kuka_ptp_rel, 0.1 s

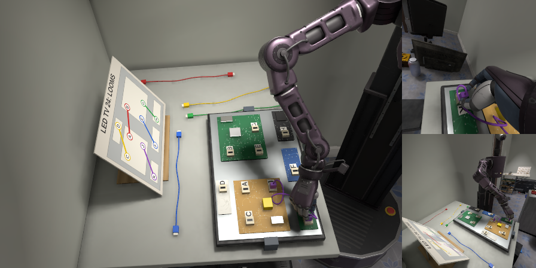R joints 78 38 -127 99 14 -38 123, 498 -109 95, -1 28 -96, 100 -5 -3, 11, tips 13 23 104, 12 56 105, 6 37 61, -9 34 55, -18 33 50. Torso joints 826. Base. Camera 1019 -71 1040, -50 -38 -78, -55 83 -6

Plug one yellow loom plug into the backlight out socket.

PTP_REL {A1 -0.01, A2 0.24, A3 0.32, A4 0.21, A5 0.30, A6 -0.10, A7 -0.51}
GRIP(10.4)
